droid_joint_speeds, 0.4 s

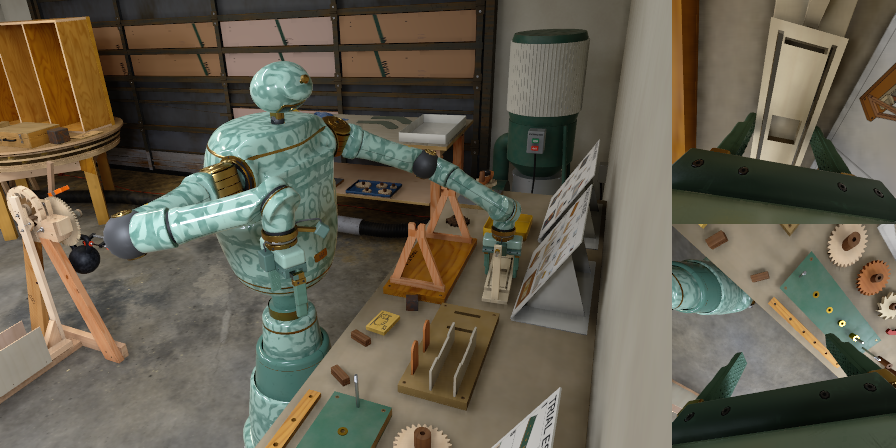R joints 110 82 -93 122 140 -122 18, 353 -384 306, 1 0 -100, 90 -43 1, 110. L joints 66 40 -80 52 102 -84 -41, 548 387 24, 0 0 -100, 98 20 0, 72. Torso joints 408. Base. Camera 978 -1076 872, -53 74 -41, 83 55 -7

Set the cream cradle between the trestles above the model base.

[0.00, 0.00, 0.00, 0.00, 0.00, 0.00, 0.00, 0.00, 0.07, 0.27, -0.03, 0.51, 0.06, -0.13, 0.72, 0.44, 0.000, 0.000, 0.000, 0.000]
